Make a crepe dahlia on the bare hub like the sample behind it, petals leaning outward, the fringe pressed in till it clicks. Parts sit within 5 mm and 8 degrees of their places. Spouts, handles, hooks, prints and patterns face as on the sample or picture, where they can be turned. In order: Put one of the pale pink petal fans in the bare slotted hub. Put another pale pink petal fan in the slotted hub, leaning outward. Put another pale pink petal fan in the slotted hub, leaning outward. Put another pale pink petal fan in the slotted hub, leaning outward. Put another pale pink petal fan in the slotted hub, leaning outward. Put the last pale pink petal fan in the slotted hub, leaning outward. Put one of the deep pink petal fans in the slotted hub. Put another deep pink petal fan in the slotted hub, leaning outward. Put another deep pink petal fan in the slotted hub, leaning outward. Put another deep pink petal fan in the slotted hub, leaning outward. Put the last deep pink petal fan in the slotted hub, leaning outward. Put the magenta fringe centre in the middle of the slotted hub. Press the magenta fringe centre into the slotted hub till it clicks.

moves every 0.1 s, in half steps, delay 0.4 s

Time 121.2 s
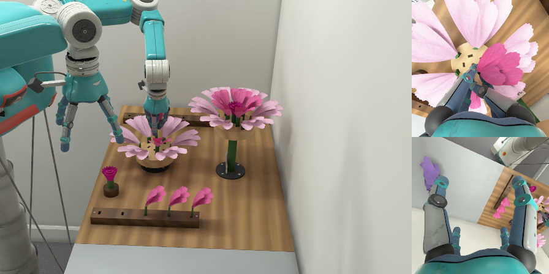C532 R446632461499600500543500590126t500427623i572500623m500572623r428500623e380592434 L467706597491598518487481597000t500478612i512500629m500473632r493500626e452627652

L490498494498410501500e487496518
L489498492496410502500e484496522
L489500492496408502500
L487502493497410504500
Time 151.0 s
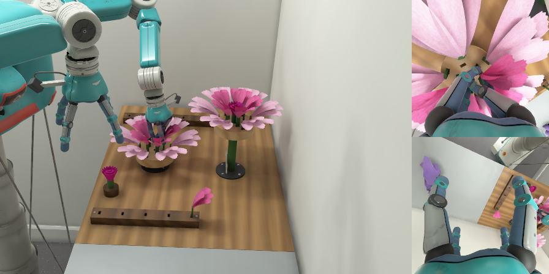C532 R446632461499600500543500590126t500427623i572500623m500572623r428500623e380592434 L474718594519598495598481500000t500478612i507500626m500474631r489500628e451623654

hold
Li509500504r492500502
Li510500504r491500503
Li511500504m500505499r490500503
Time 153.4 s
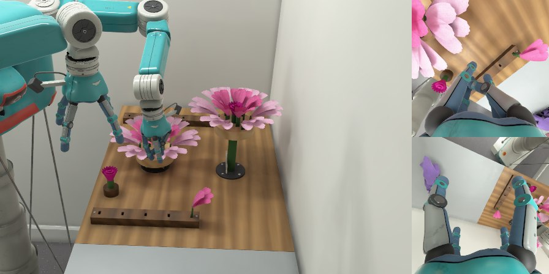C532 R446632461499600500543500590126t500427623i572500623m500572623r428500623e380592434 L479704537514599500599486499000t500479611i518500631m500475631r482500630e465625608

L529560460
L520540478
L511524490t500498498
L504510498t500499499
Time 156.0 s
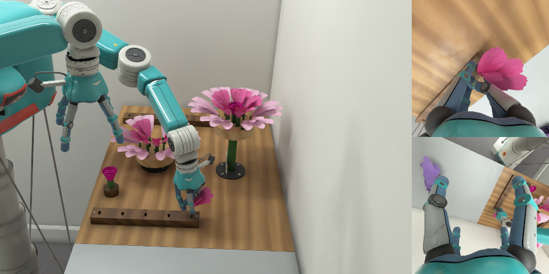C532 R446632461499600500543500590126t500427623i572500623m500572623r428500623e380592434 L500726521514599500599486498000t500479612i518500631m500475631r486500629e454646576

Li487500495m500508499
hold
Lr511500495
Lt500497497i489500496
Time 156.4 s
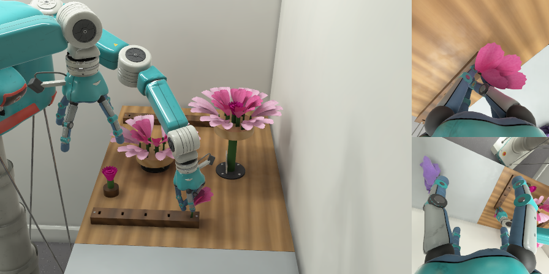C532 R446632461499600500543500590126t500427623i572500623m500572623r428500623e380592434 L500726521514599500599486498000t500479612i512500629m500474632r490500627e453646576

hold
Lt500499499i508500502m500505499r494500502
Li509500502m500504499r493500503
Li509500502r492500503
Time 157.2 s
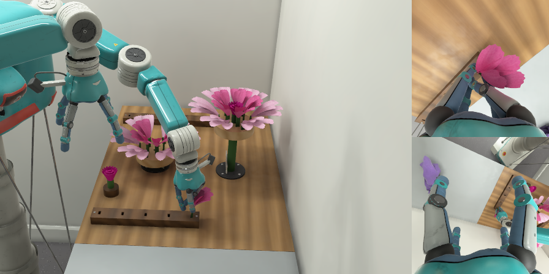C532 R446632461499600500543500590126t500427623i572500623m500572623r428500623e380592434 L500726521514599500599486498000t500479613i517500631m500474632r484500630e454646576

Lr500500499
Lt500499499m500504499r501500499
Lt500496496i505500500m500509498r495500501
Li501500500r501500499
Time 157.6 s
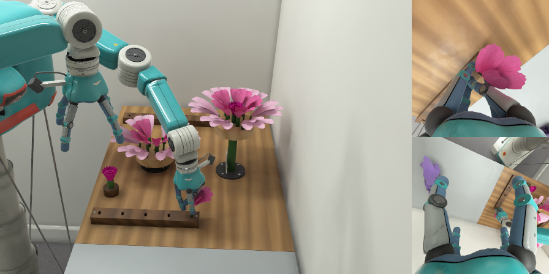C532 R446632461499600500543500590126t500427623i572500623m500572623r428500623e380592434 L500726521514599500599486498000t500479612i518500631m500474631r482500631e454646576

Li493500498r509500497
Li487500496m500509499r513500496
Lt500496497i487500496r513500496
Li488500495r512500495
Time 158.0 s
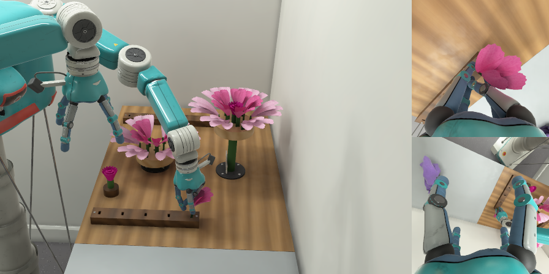C532 R446632461499600500543500590126t500427623i572500623m500572623r428500623e380592434 L500726521514599500599486498000t500478611i520500631m500475631r480500631e454646576

Li488500495r512500495
hold
L497496504i488500495
hold
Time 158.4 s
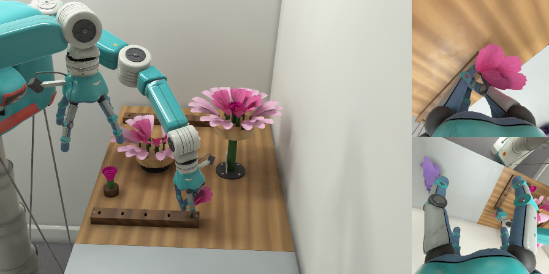C532 R446632461499600500543500590126t500427623i572500623m500572623r428500623e380592434 L500726521514599500599486498000t500479612i511500628m500474632r489500629e454646576

hold
L498498501
hold
L498496501
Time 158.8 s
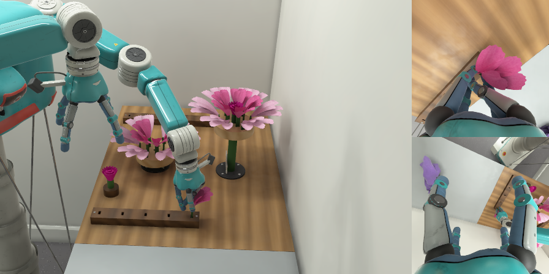C532 R446632461499600500543500590126t500427623i572500623m500572623r428500623e380592434 L500725521514599500599486498000t500478612i510500628m500474632r490500628e454646577

L498490501
L498482501
L499468503
L496454505500498500500e520466521
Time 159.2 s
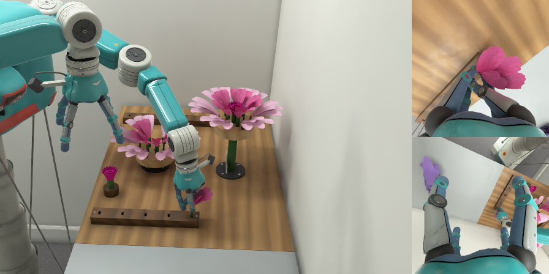C532 R446632461499600500543500590126t500427623i572500623m500572623r428500623e380592434 L500725521514599500599486498000t500478612i510500628m500474632r490500628e454646577

L487436514499494498500e531450538
L476422524499490498500
L463410537501484497500
L450406551502476495500
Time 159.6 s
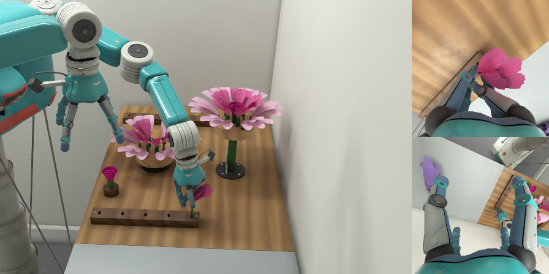C532 R446632461499600500543500590126t500427623i572500623m500572623r428500623e380592434 L499718522515599500599485499000t500478612i509500628m500474632r490500628e456642580

L445412564502470495500
L446428579501464497500e513440581
L454448598502454499500
L459466613503446501500
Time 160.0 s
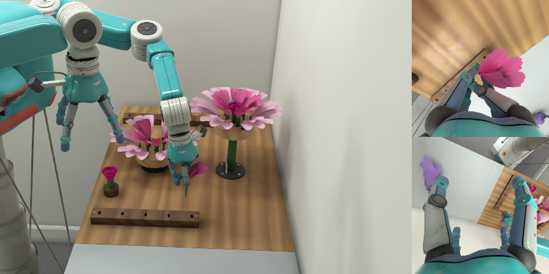C532 R446632461499600500543500590126t500427623i572500623m500572623r428500623e380592434 L491699531518598502597482514000t500478612i509500628m500474632r490500628e463628594

L462478623501442502500
L464484627500440500500
L466486626502440499500
L466486626503440501500e466474603
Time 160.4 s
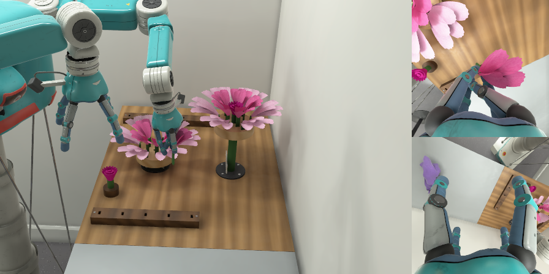C532 R446632461499600500543500590126t500427623i572500623m500572623r428500623e380592434 L482690549518598508589481542000t500478612i509500628m500474632r490500628e464618614

L468488620501440502500e458474598
L470496612501444502500
L475512592500456500500
L480534566500470500500
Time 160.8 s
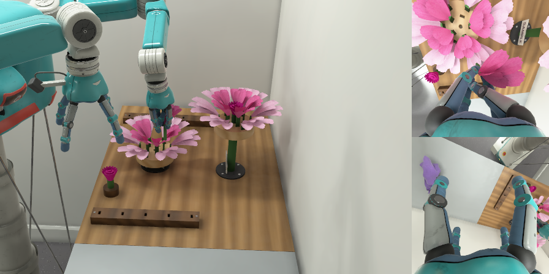C532 R446633461499600500543500590126t500427623i572500623m500572623r428500623e380592434 L474688580511598516558481579000t500478612i509500628m500474632r490500628e459613637

L490556537501484502500
L497570515503492501500
L498570505
L498562501
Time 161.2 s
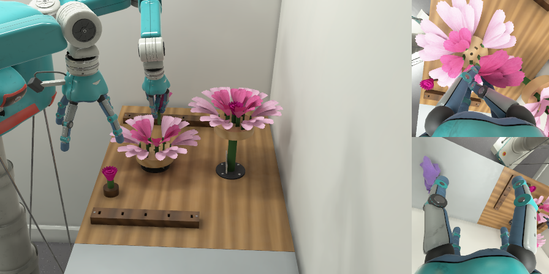C532 R446632461499600500543500590126t500427623i572500623m500572623r428500623e381592434 L469691596507598518534481592000t500478612i509500628m500474632r490500628e450611652

L497544499
L497526499
L498510501
hold
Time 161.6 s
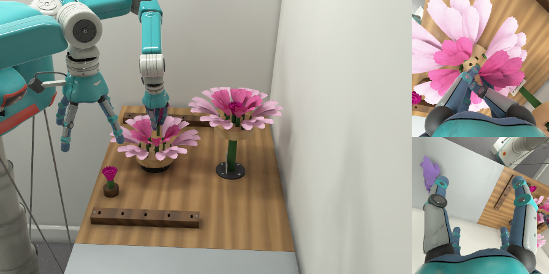C532 R446632461499600500543500590126t500427623i572500623m500572623r428500623e381592434 L469707599505598519530480593000t500478612i509500628m500474632r490500628e452619651

hold
hold
L499498503
L499500507
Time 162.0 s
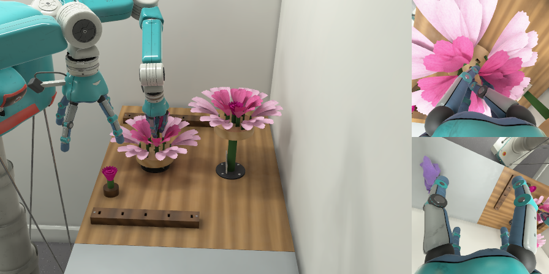C532 R446632461499600500543500590126t500427623i572500623m500572623r428500623e381592434 L469710599506598519530480593000t500478612i509500628m500474632r490500628e453621650

L498500510501500502500
L497502508
L500506504
L500508500
L499508498
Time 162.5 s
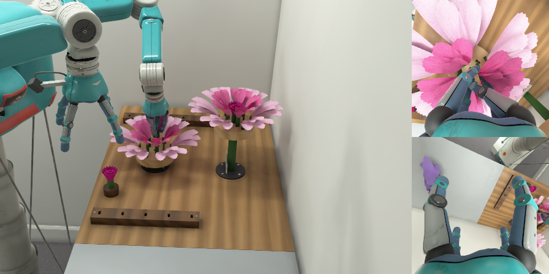C532 R446632461499600500543500590126t500427623i572500623m500572623r428500623e381592434 L469710600505598519531480593000t500478612i509500628m500474632r490500628e453621650

L499506498
L500508500
L500508500
L498506501
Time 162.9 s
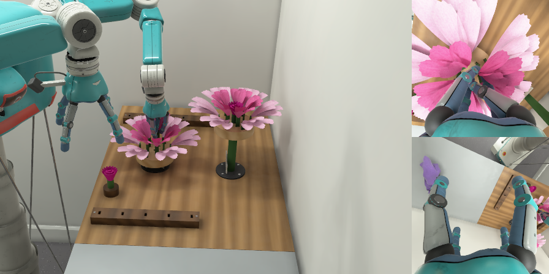C532 R446632461499600500543500590126t500427623i572500623m500572623r428500623e381592434 L469712600505598519531480593000t500478612i509500628m500474632r490500628e453622650

hold
hold
L498502501
L498506501e503502494
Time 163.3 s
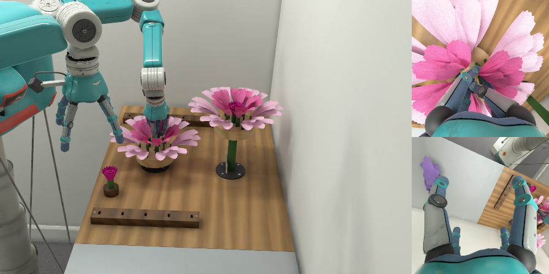C532 R446632461499600500543500590126t500427623i572500623m500572623r428500623e381592434 L469714600505598519531480593000t500478612i508500628m500474632r490500628e453623649

L498512501e504506491
L498516501e504510491
L498516501
L499512503
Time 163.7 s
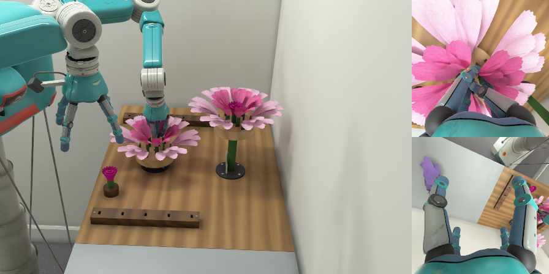C532 R446632461499600500543500590126t500427623i572500623m500572623r428500623e381592434 L469715600505598519531480593000t500478612i508500628m500474632r490500628e454624649

L499508503
hold
Lr507500497
hold
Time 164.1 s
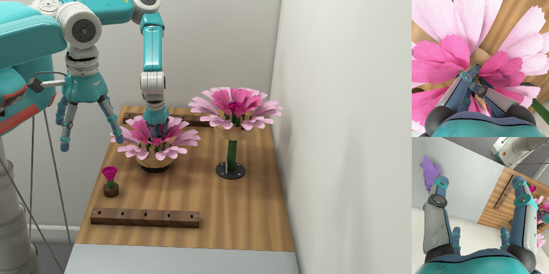C532 R446632461499600500543500590126t500427623i572500623m500572623r428500623e381592434 L469718600505598519531480593000t500478612i508500628m500474632r491500628e454625648

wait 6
Lt500497497i508500503m500504499r492500503
Li509500503r491500503
Lt500498498i510500503m500504499r491500503
Lt500500499r490500502
L497496499t500498498i509500502m500505499r490500502
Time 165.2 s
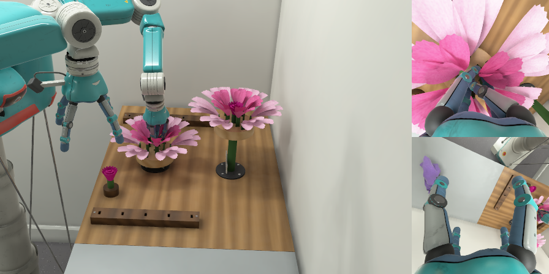C532 R446632461499600500543500590126t500427623i572500623m500572623r428500623e381592434 L469718600505598519531480593000t500478612i510500628m500473632r489500629e454625648

L497490495i509500502
L496470488i510500502r492500502
L494448485t500497496i511500502r491500502
L494426485497494499500t500497497i510500502m500504499r493500501
L494416488496482500500t500497497i501500500r500500499
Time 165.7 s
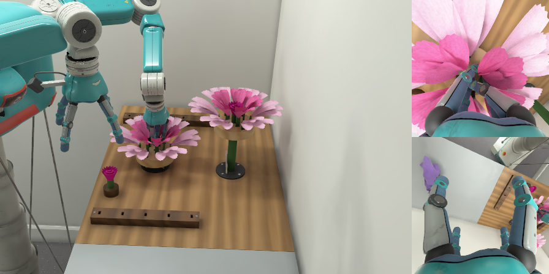C532 R446632461499600500543500590126t500427623i572500623m500572623r428500623e381592434 L469718599505598519531480593000t500479612i513500629m500474631r485500630e454625648

L495424491493462499500t500498498i496500499
L497444495490440498500t500499499i494500499r501500500
L498468496486420498500e485480519
L498486496483406498500t500499498r498500500
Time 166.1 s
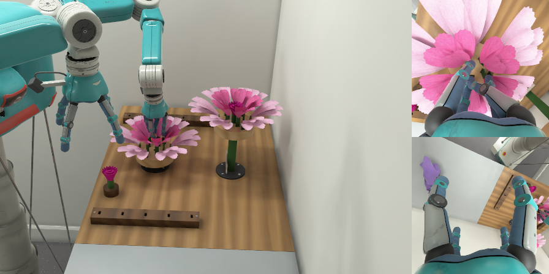C532 R446632461499600500543500590126t500427623i572500623m500572623r428500623e381592434 L468706596505598518527481594000t500478611i524500632m500474631r477500632e453618650

L496496497485408497500r498500500
L496498497488420495500i499500500
L496498497492442493500t500499499r501500500
L497498499495462496500t500498498
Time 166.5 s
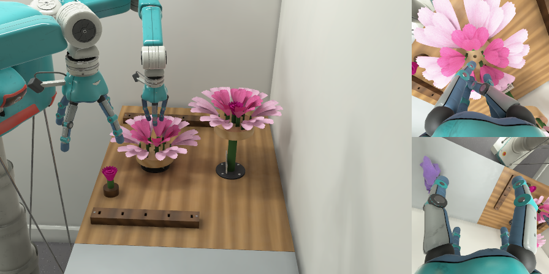C532 R446632461499600500543500590126t500427623i572500623m500572623r428500623e381592434 L467696594498600508470492595000t500478611i519500631m500474631r481500631e450614654

L497498499497482499500t500498499
Lt500498498r501500500
Lt500499499r501500499
Lt500498498
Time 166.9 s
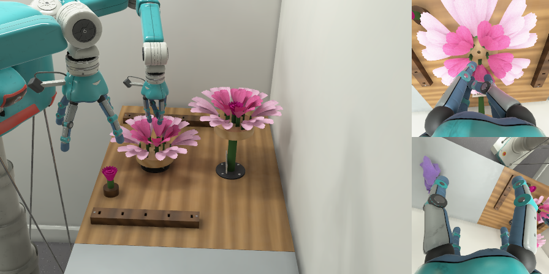C532 R446632461499600500543500590126t500427623i572500623m500572623r428500623e381592434 L467696594500600501431499572000t500479611i518500631m500475631r481500631e448614657

Lt500500499m500505499r497500500
Lt500512509i508500501m500497500r488500502
Lt500539520i527500501m500479500r471500502
Lt500565520i539500498m500461496r460500497
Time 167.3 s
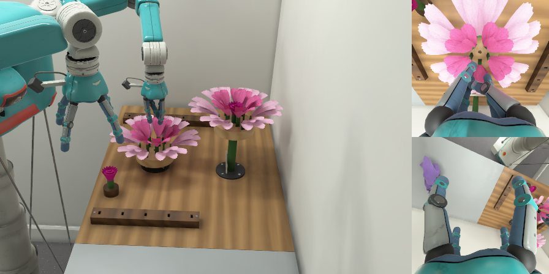C532 R446632461499600500543500590126t500427623i572500623m500572623r428500623e381592434 L467696593500600500429500571000t500479611i518500631m500475631r483500630e447614657

Lt500582505i545500493m500455492r456500492
Li534500492r469500492
Li523500492r478500492
Lt500513494r487500494
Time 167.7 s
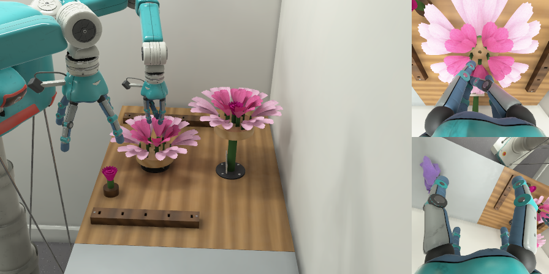C532 R446632461499600500543500590126t500427623i572500623m500572623r428500623e381592434 L467696593500600500429500571020t500500625i530500632m500466631r467500633e447614657

Lr491500495
L497498499t500498498i498500499m500503499r498500496
L490498489t500488499i489500500m500512500r507500497
L479498477i488500500r508500497
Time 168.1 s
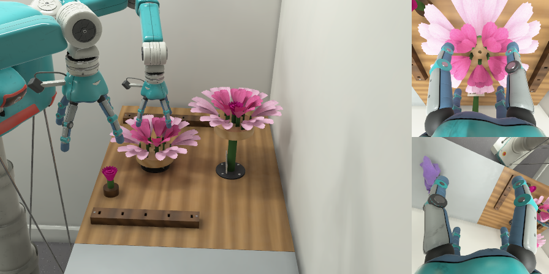C532 R446632461499600500543500590126t500427623i572500623m500572623r428500623e381592434 L467696593500600500429500571126t500571625i570500624m500428624r433500627e447614657

L464500453t500489500i489500500m500511500
L447502433t500492500i490500500m500511500r507500499
L433504413t500494500i489500500m500511500r510500500e545522430
L425510403t500495500i489500500m500511500r511500500e550526409
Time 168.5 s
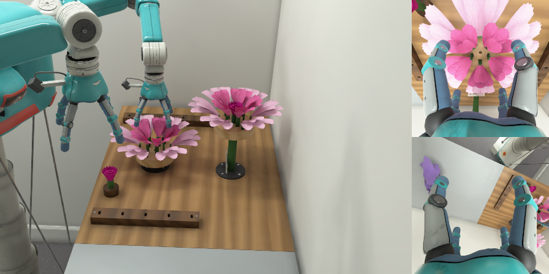C532 R446632461499600500543500590126t500427623i572500623m500572623r428500623e381592434 L466696592499600500429500571118t500566624i565500624m500435624r437500625e449615655

L425522403t500495500i489500500m500511500r511500500
L429536411t500494500i489500500m500511500r511500500
L438546424t500493500i490500500m500510500r511500500
L449546436t500492500i495500500m500505500r504500500
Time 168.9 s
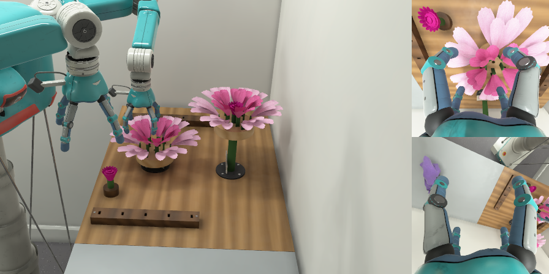C532 R446632461499600500543500590126t500427623i572500623m500572623r428500623e381592434 L452698573500600500430500571093t500555623i551500624m500449623r447500624e458620641

L464538456t500491500i496500500m500504500r505500500
L478524475t500491500
L490510489t500497499i491500498m500510498r511500498
Lt500497500i499500500m500501500r502500500
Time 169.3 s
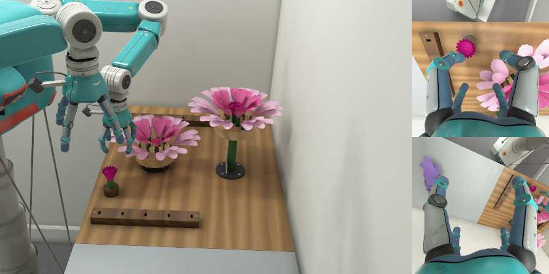C532 R446632461499600500543500590126t500427623i572500623m500572623r428500623e380592434 L439707556500600501429499571074t500547623i540500624m500459623r458500624e463631620

Li501500500
Lr497500500
L498498501t500499500m500498500r498500500
L498506501
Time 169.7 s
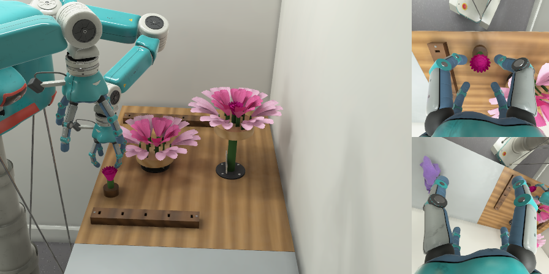C532 R446632461499600500543500590126t500427623i572500623m500572623r428500623e380592434 L436711552500600500430499571062t500540623i536500623m500464623r464500623e463635615

L498516501
L498528501499500498500
L498536501
L496530502
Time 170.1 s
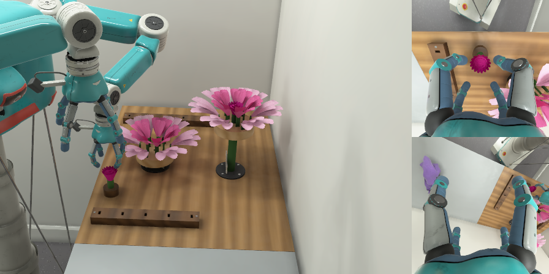C532 R446632461499600500543500590126t500427623i572500623m500572623r428500623e380592434 L436712552500600500429499571063t500539623i538500623m500462623r462500623e463636615

L496520502e500510496
L498510501
hold
hold
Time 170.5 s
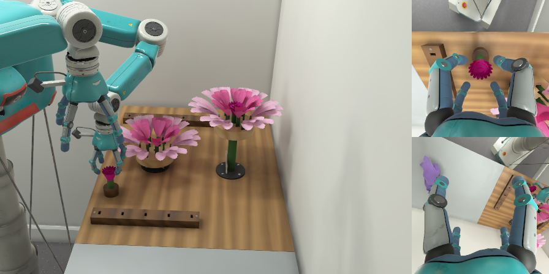C532 R446632461499600500543500590126t500427623i572500623m500572623r428500623e380592434 L436719552500600500430500571063t500538623i538500623m500462623r462500623e462640615

hold
Lt500496500i495500500m500504500r504500500
Lt500495500m500505500r505500500
Lt500495500i495500500m500505500r505500500
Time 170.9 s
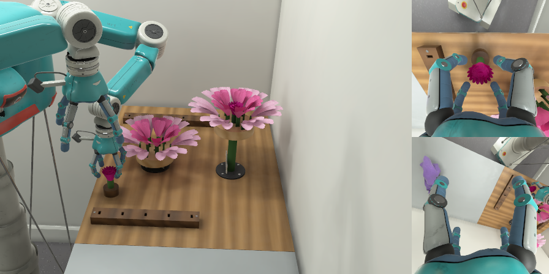C532 R446632461499600500543500590126t500427623i572500623m500572623r428500623e381592434 L436720552500600500430500571063t500538623i538500623m500462623r462500623e463641614

Lt500495500i495500500m500505500r505500500
Lt500495500i494500500m500505500r505500500
Lt500495500m500505500r505500500
Lt500495500i494500500m500505500r505500500
Lt500495500i494500500m500505500r505500500
Lt500497499i495500499m500505499r505500499
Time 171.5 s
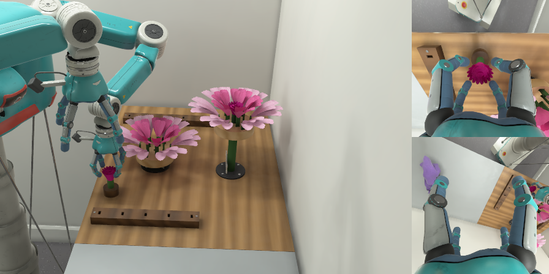C532 R446632461499600500543500590126t500427623i572500623m500572623r428500623e381592434 L436720552500600500430500571050t500531623i532500623m500468623r468500623e463641614

Lt500494497i490500496m500510496r510500496
Lt500490496i485500494m500515494r515500494
Lm500514495r514500495
Lt500491497i487500495m500513496
Lm500512496
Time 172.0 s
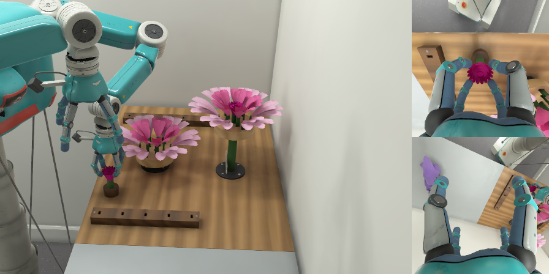C532 R446632461499600500543500590126t500427623i572500623m500572623r428500623e381592434 L436720552500600500430500571044t500528623i528500624m500471623r471500624e463641614

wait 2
L499490498
L500478500
L501462502
L503444505
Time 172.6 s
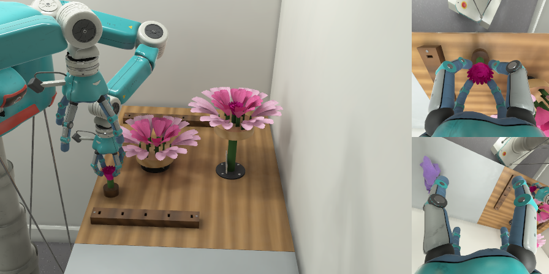C532 R446632461499600500543500590126t500427623i572500623m500572623r428500623e381592434 L436720552500600500429500571042t500528623i528500623m500472623r472500623e463641614

L506424512
L514408522
L525402535
L536404547
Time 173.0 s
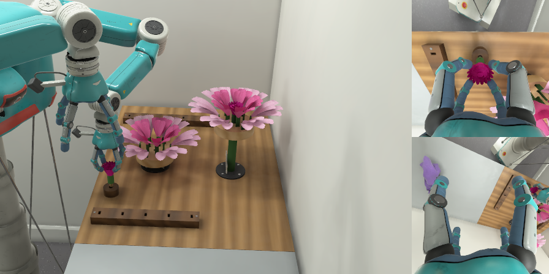C532 R446632461499600500543500590126t500427623i572500623m500572623r428500623e381592434 L437711553500600500429500571042t500528623i528500623m500472623r472500623e463636616

L546420562e478430583
L557442576
L566464588
L571484594
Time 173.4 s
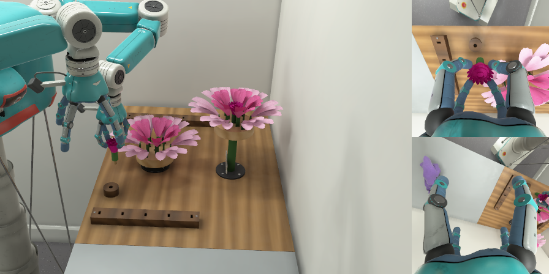C532 R446632461499600500543500590126t500427623i572500623m500572623r428500623e381592434 L442693560500600500429500571042t500528623i528500623m500472623r472500623e463622627

L570504592
L564522584
L550544562
L535560542
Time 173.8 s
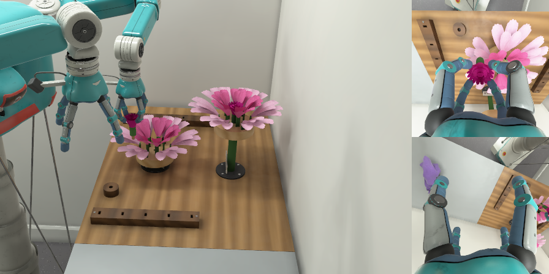C532 R446632461499600500543500590126t500427623i572500623m500572623r428500623e381592434 L457685580500600499429500571042t500528623i528500623m500472623r472500623e453612648

L521566523
L507560510e511524487
L499542503
L498524501
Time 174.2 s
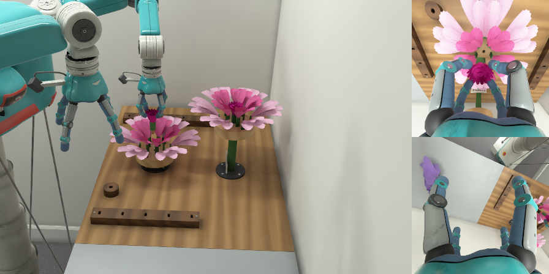C532 R446632461499600500543500590126t500427623i572500623m500572623r428500623e381592434 L467694592500600500429500571042t500528623i528500623m500472623r472500623e447614657

L498512501
L498502501
hold
hold
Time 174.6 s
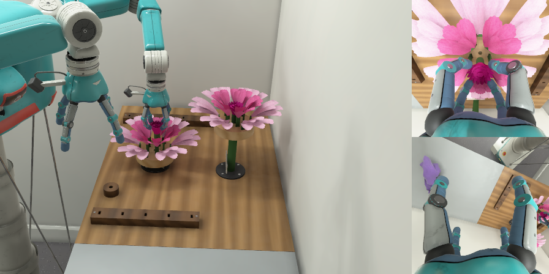C532 R446632461499600500543500590126t500427623i572500623m500572623r428500623e380592434 L468704593500600500430500571042t500528623i528500623m500472623r472500623e449618655

L497498499501500502500
L495502498502500504500
L493506499504500503500
L491506500504500503500
L494506501
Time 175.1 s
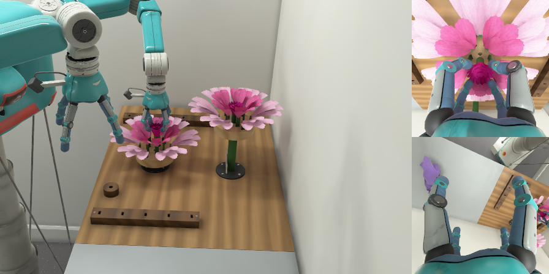C532 R446632461499600500543500590126t500427623i572500623m500572623r428500623e380592434 L468705593500600500429500571043t500528623i528500623m500472623r472500623e449619655

L498506501
L498508501
L497508499
L497508499
